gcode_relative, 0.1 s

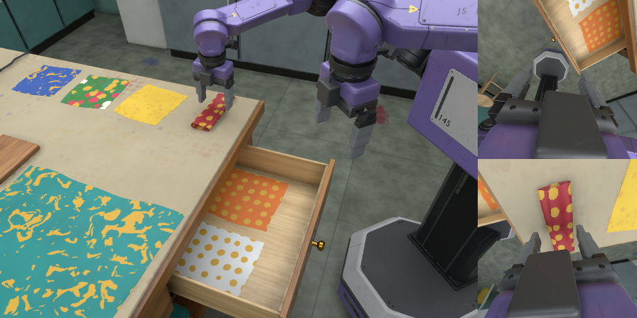R 577 -421 905, 2 -3 -100, 67 -74 4, 72. L 478 -12 1072, 0 0 -100, 0 -100 0, 94. Camera 816 384 1510, -24 -66 -71, -92 39 -4

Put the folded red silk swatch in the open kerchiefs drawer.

G4 P0
